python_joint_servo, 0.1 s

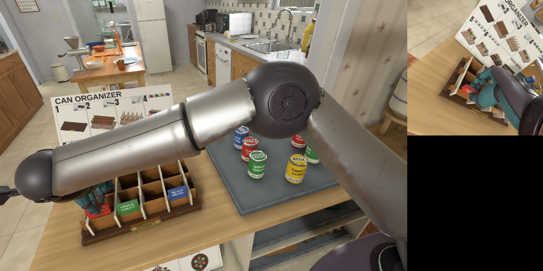R joints -53 53 27 57 -59 70 89, 422 563 105, -3 -1 -100, 100 -2 -3, 7, tips 15 35 124, 24 56 126, 6 57 125, -10 43 56, -22 42 51. Torso joints 672. Base. Camera 32 382 528, 79 -22 -57, -30 -95 -5
arm.servo_j([-0.918, 0.933, 0.467, 0.999, -1.036, 1.214, 1.557])
arm.gripper.move(0.007)
arm.move_thumb(0.015, 0.035, 0.124)
arm.move_index(0.024, 0.056, 0.126)
arm.move_middle(0.006, 0.057, 0.125)
arm.move_ring(-0.010, 0.043, 0.056)
arm.move_little(-0.022, 0.042, 0.051)
torso.move(0.672)
base.move(0.000, 0.000, 0.000)

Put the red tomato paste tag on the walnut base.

arm.servo_j([-0.914, 0.929, 0.468, 1.011, -1.036, 1.204, 1.565])
arm.gripper.move(0.000)
arm.move_thumb(0.017, 0.042, 0.122)
arm.move_index(0.023, 0.051, 0.124)
arm.move_middle(0.006, 0.054, 0.124)
arm.move_little(-0.021, 0.041, 0.051)
